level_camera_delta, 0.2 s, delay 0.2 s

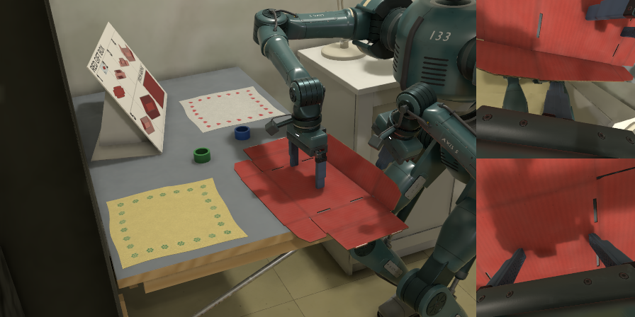R 120 693 1153, -1 100 0, -42 0 91, 110. L 287 649 1097, -18 90 39, -38 -43 82, 0. Base. Camera 1488, -3 49 87, 100 7 0

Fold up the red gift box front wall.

R501504500500500500501 L476499489500500500503
